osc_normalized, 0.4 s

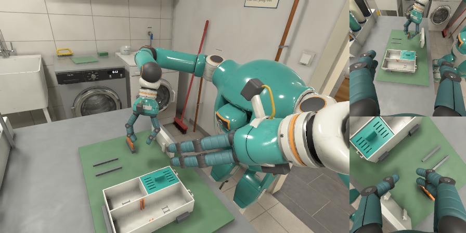R 499 -72 122, 28 28 -92, 79 -62 5, 36, tips 0 -27 146, 12 25 146, -12 26 146. L 482 241 324, 8 -80 -59, -100 -6 -5, 126, tips 0 75 145, 12 -74 147, -12 -74 147. Base. Camera 686 441 537, -46 -73 -50, -87 49 7

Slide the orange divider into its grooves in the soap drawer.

[0.009, -0.424, 0.000, 0.023, -0.035, 0.686, 0.43, 0.000, 0.000, 0.000, 0.000, 0.000, 0.000, 0.000, 0.000, 0.000, 0.000, 0.000, 0.000, 0.000, 0.000, 0.000, -1.00, 0.000, 0.000, 0.000, 0.000, 0.000, 0.000, 0.000, 0.000, 0.000, 0.000, 0.000, 0.000]
